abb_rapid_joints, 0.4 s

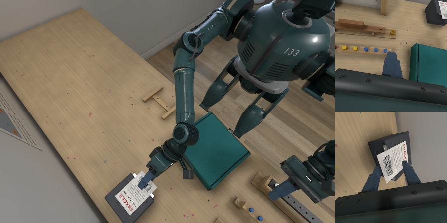R joints 97 -2 -114 48 -116 49 -21, 733 1 93, 76 0 -64, 64 1 76, 50. L joints 92 78 -84 125 -115 61 45, 494 299 152, 70 -12 -70, -15 -99 1, 0. Torso joints 283. Base. Camera 761 78 710, -37 -31 -88, -71 70 5
T_ROB_R: MoveAbsJ [96.8,-2.2,-113.7,48.0,-115.7,49.1,-21.0], vmax, fine, tool0;
T_ROB_R: g_MoveTo 50.4;
T_ROB_L: MoveAbsJ [92.3,78.4,-84.1,125.5,-115.0,61.3,45.0], vmax, fine, tool0;
T_ROB_L: g_MoveTo 0.0;
Set_torso [282.7];
Set_base [0.0,0.0,0.0];

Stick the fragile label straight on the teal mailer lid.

T_ROB_R: MoveAbsJ [96.5,-2.5,-113.6,47.3,-115.5,49.0,-21.5], vmax, fine, tool0;
T_ROB_R: g_MoveTo 1.5;
T_ROB_L: MoveAbsJ [92.2,78.3,-84.2,125.2,-115.0,61.2,45.0], vmax, fine, tool0;
Set_base [-0.2,-0.1,0.0];
